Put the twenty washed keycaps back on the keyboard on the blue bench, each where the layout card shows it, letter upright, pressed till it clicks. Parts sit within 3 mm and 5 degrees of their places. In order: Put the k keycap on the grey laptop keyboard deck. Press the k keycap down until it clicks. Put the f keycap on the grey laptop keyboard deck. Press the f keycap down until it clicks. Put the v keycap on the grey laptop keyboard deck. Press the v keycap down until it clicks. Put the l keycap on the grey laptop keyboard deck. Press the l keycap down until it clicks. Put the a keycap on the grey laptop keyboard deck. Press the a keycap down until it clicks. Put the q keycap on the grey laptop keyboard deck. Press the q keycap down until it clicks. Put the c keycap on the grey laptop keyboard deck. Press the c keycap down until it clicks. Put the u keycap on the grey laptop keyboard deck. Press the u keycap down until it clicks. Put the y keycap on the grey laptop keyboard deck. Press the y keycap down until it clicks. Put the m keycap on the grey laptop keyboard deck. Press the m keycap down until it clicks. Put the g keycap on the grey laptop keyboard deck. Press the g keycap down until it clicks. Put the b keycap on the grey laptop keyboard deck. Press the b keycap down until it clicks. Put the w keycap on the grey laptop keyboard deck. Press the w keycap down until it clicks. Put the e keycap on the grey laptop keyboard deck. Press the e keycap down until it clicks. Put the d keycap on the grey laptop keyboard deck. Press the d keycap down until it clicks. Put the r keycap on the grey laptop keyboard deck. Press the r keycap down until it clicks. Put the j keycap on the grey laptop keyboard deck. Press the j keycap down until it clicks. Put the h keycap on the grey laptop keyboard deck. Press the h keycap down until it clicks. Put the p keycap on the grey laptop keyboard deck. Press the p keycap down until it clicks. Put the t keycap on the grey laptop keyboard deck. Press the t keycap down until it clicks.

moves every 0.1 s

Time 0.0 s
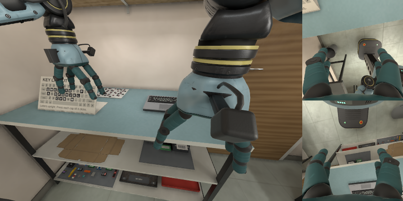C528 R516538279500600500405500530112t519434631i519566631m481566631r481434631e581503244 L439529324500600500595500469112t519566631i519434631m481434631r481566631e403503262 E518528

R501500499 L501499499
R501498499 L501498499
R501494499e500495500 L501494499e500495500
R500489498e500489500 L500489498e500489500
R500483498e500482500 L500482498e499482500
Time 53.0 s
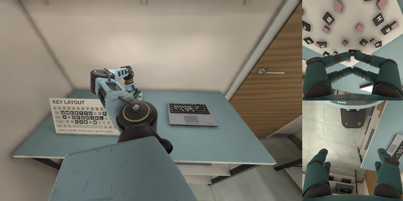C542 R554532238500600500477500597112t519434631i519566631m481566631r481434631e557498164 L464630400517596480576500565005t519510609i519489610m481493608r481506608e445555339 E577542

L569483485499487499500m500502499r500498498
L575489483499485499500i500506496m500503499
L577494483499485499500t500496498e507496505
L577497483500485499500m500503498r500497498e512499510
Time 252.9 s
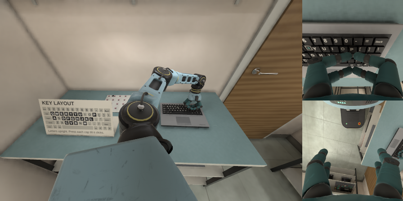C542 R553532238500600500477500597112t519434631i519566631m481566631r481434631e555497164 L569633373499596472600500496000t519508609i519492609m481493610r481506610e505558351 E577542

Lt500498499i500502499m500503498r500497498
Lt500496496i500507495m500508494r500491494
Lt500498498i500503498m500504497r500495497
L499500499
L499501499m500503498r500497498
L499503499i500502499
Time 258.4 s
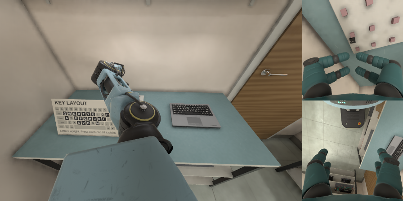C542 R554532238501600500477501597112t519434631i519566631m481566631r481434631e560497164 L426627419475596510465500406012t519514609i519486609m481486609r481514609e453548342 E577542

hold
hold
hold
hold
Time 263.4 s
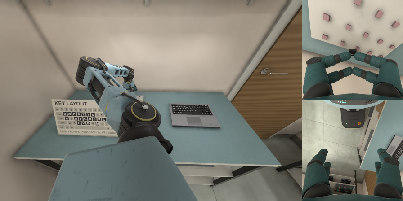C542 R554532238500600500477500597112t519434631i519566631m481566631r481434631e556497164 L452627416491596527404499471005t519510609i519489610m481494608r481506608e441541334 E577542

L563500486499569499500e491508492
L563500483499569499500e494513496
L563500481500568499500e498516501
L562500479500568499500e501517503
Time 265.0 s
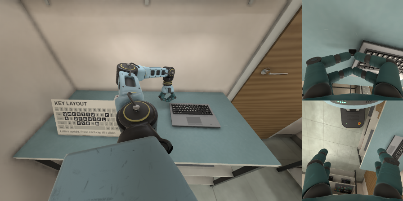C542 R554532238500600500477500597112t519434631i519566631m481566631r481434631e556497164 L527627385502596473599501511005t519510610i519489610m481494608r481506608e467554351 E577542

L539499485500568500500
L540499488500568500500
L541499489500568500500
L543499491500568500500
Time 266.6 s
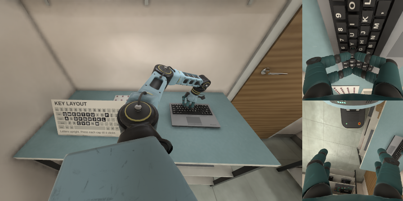C542 R553532238500600500477500597112t519434631i519566631m481566631r481434631e555497164 L558633381473596501497500400005t519511610i519489609m481493608r481506608e506556351 E577542

hold
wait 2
L498499499
hold
hold
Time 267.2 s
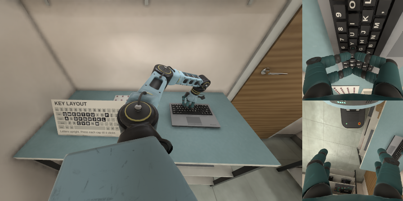C542 R553532238500600500477500597112t519434631i519566631m481566631r481434631e555497164 L558633381473596501497500400005t519511610i519489609m481493608r481506608e506556351 E577542

hold
L499501499t500497497m500502499
L499504498t500496497i500506496m500504498r500497498
L499506498
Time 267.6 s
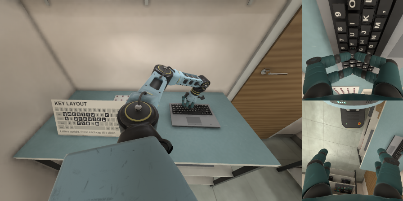C542 R553532238500600500477500597112t519434631i519566631m481566631r481434631e556497164 L557634381472596501497500400005t519510610i519489609m481494607r481506608e506556351 E577542

L499505498i500505497m500503499
L499503499t500499500i500502499m500500499r500499500
Lt500501500i500499500m500498500r500501500
Lt500504500i500497500m500496500r500504500
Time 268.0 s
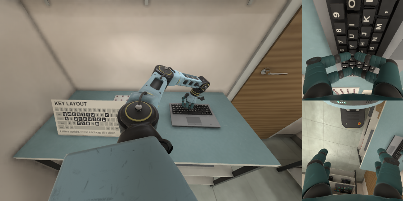C542 R553532238500600500477500597112t519434631i519566631m481566631r481434631e555497164 L557635381473596501497500400006t519511610i519489609m481492608r481507608e506557351 E577542

Lt500505500i500495500m500496500r500505500
Lt500504500i500496500
Li500499500m500498500r500502500
Lt500502501
Lt500502501
L499496499
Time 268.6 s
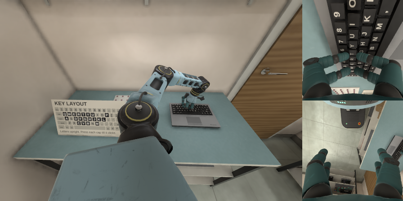C542 R553532238500600500477500597112t519434631i519566631m481566631r481434631e556497164 L557635381473596501497500400012t519514609i519486609m481489608r481511608e506557351 E577542

L499494499t500496501i500505500m500504502r500496501
L498494499t500495500m500504501
L497496499t500494500i500505500m500504501r500496501
L497498499t500494499i500505499m500505500r500495500
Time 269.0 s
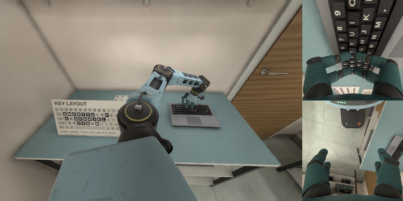C542 R553532238500600500477500597112t519434631i519566631m481566631r481434631e555497164 L557634381473596501497500400006t519511610i519489609m481492609r481508609e505556351 E577542

Lt500495500i500505500
L499500499t500499499i500501499m500501499r500498499
L499501499t500497498i500505497m500506496r500494496
L499503499t500496497i500506496m500507495r500493495
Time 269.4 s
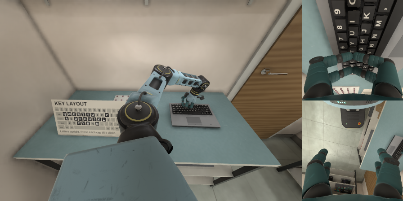C542 R553532238500600500477500597112t519434631i519566631m481566631r481434631e556497164 L557634381473596501497500400000t519507609i519493609m481493610r481506610e505556351 E577542

L499504499t500494496i500509494m500510493r500490493
L499506498t500498499i500504498m500505497r500494497
L499507498t500500499i500501499m500502498r500497498
L499507498t500499499i500503498m500504497r500496496
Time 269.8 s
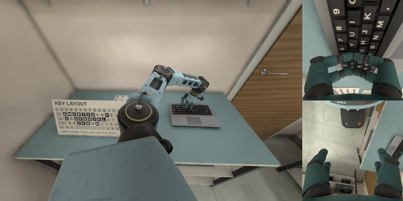C542 R553532238500600500477500597112t519434631i519566631m481566631r481434631e556497165 L557636381473596501497500400000t519506608i519494607m481494609r481505610e506557352 E577542

L499506499t500496497i500507495m500509493r500491492
Lt500494497i500510494m500513490r500488490
hold
hold
L499495500
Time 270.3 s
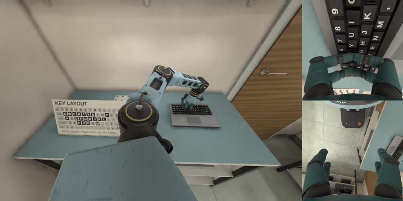C542 R554533239500600500477500597112t519434631i519566631m481566631r481434631e556497165 L557636381474596501497500400000t519505606i519495606m481495609r481505609e506557352 E577542

L499486500m500511491
L500478499500497501500t500498499i500505497m500507494r500493494
R498499498 L499475497500493501500t500504500i500497500m500498498r500502498
L500478496500484501500t500508501i500492501m500492500r500508500
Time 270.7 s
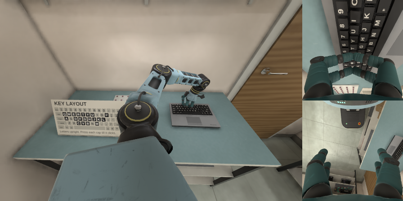C542 R553532238500600499477500597112t519434631i519566631m481566631r481434631e555497164 L557631381473596500500500400000t519507608i519494608m481494609r481506609e504555352 E577542

L502483495500474500500i500492501m500492500r500508500
L504490496500465500500t500505501
L505495496500459500500
L505498496500460500500
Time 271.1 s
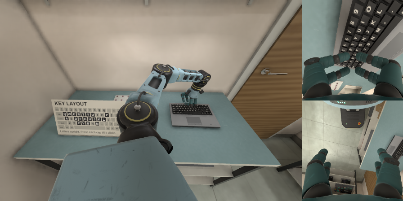C542 R553532238500600500477500597112t519434631i519566631m481566631r481434631e555497164 L558626379475596490537500407011t519514609i519487609m481487609r481513609e505555351 E577542

L505497496500464500500r500501500
L503496496500474500500
L502496497500483500500
L501499498
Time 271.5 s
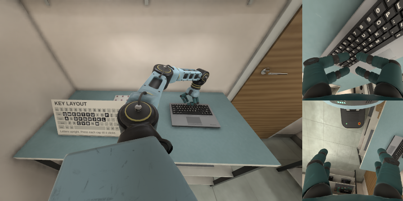C542 R553532238500600500477500597112t519434631i519566631m481566631r481434631e556497164 L560626378480596481567500426012t519514609i519486609m481486609r481514609e506555351 E577542

L500502499
hold
L499501499
hold
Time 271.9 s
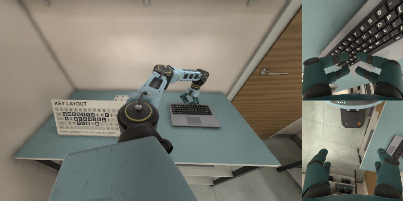C542 R553532238500600500477500597112t519434631i519566631m481566631r481434631e555497164 L560626378480596481569500428012t519514609i519486609m481486609r481514609e506556351 E577542

hold
L499492498501500499500t500506500i500493500m500494500r500506500
L499484497502500499500t500509500i500490500m500491500r500509500
L499477495503500497500
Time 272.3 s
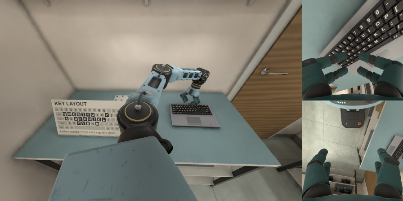C542 R553532238500600500477500597112t519434631i519566631m481566631r481434631e555497164 L560623378481597482569500428024t519520609i519480609m481481609r481520609e505555351 E577542

L498472494505500495500i500495500
L498463491506500493500
L498454490507500492500
L498448489507500492500
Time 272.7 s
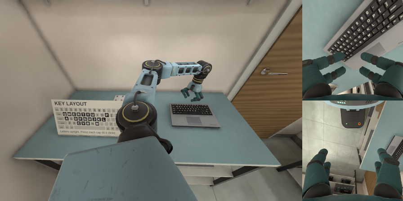C542 R553532238500600500477500597112t519434631i519566631m481566631r481434631e556497164 L560610376489599490569500428030t519523609i519477609m481477609r481523609e496551353 E577542

L498447490508500492500
L499451490507500493500
L499458492506500494500
L499470494504500496500
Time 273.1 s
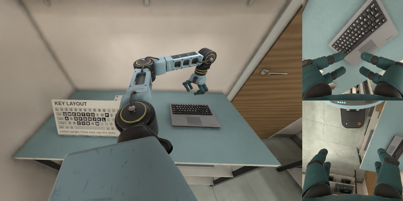C542 R553532238500600500477500597112t519434631i519566631m481566631r481434631e556497164 L560594373499600499569500428030t519523609i519477609m481477609r481523609e488549354 E577542

L499480496
L499490497501500499500
L500495498
hold
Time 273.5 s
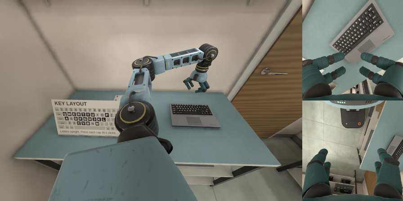C542 R553532238500600500477500597112t519434631i519566631m481566631r481434631e556497164 L560591373500600500569500428030t519523609i519477609m481477609r481523609e487549354 E577542

hold
hold
hold
hold
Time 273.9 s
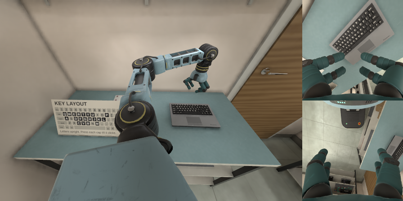C542 R553532238500600500477500597112t519434631i519566631m481566631r481434631e556497164 L560591373500600500569500428030t519523609i519477609m481477609r481523609e487549354 E577542

hold
hold
hold
hold
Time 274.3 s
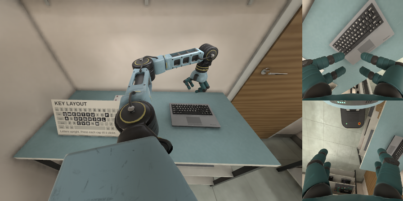C542 R553532238500600500477500597112t519434631i519566631m481566631r481434631e556497164 L560591373500600500569500428030t519523609i519477609m481477609r481523609e487549354 E577542

done
